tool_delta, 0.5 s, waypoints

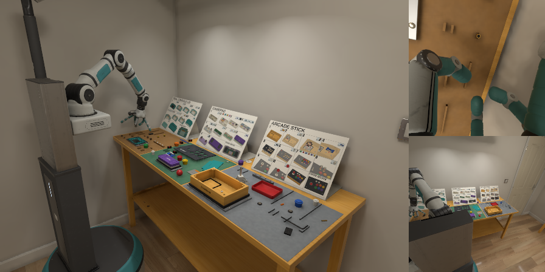R -537 545 1893, -29 95 9, 1 -10 100, 34, tips 0 -25 132, 113 -37 129, 15 20 132, -14 20 133, -113 -37 129. Base. Camera 1465, 0 31 95, 100 -1 0

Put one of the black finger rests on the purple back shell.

R418494479513475471501t500500500i500501500m501500500r500500500l500500499 B500500500
